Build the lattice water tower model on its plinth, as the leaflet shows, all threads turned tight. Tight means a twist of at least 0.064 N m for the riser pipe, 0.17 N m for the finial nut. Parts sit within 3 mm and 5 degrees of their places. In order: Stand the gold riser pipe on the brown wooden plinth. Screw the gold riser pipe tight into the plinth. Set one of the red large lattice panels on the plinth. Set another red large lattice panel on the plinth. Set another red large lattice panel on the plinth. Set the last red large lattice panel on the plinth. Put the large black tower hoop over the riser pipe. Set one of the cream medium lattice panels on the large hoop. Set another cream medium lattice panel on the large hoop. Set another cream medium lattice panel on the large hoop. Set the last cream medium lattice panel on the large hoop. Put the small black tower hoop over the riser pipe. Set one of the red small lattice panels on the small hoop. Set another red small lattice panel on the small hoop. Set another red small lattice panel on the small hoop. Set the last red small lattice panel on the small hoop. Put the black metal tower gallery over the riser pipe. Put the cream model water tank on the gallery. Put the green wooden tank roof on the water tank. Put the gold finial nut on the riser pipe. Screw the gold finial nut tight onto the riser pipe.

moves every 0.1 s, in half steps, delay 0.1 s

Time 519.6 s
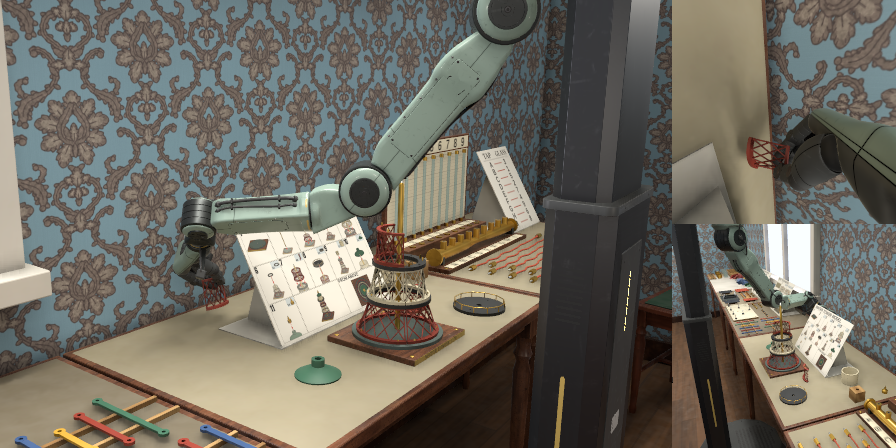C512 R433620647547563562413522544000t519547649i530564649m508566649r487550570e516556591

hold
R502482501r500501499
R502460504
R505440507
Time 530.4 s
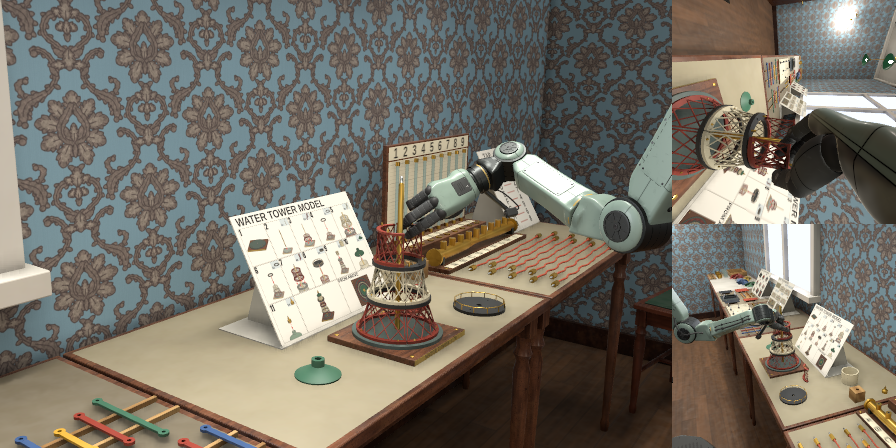C512 R544584630430561536448491415013t520540649i531572650m508573649r487548576e637566563

hold
R502500501r500500501
Rm500499500
hold
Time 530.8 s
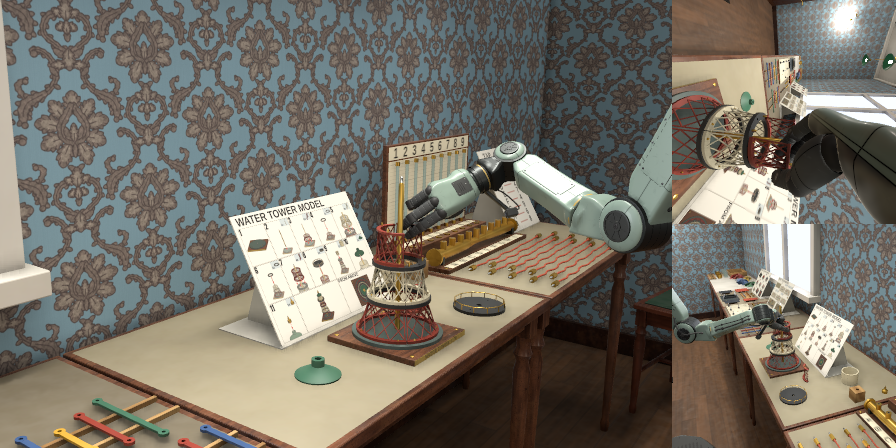C512 R544584630430561536448491415014t520540649i531573650m508574650r487548580e637566563

hold
R501494496497500503500t500497500i500503500m500503500
R501490493494502508500t500495500i500505500m500505500
R501488493491504508500
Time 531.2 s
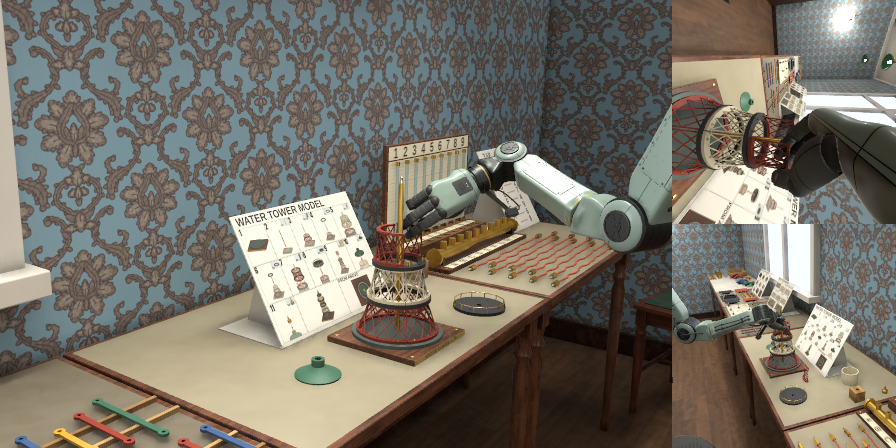C512 R544584630429561535449489415015t520539649i531573650m508574650r487548580e637566563

R501486493492504507500m500503500
R501486493494504508500m500504500
R501486493491504511500
R503482493490506512500
